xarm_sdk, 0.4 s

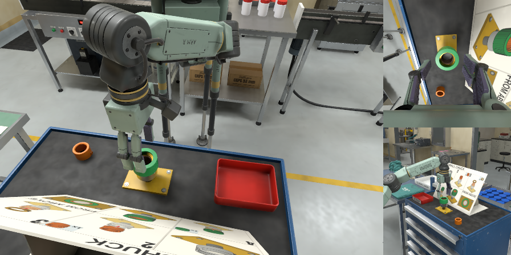R 797 -153 121, 0 0 -100, 95 -31 0, 71. Base. Camera 1113 -79 504, -70 7 -71, 8 100 2
arm.set_servo_cartesian([797.4, -152.7, 120.6, 179.8, -0.1, 72.1])
arm.set_gripper_position(503)
base.move(0.0, 0.0, 0.0)

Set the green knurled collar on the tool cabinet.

arm.set_servo_cartesian([798.1, -151.3, 81.5, 179.9, -0.1, 72.2])
arm.set_gripper_position(502)
base.move(-0.2, 0.1, 0.0)
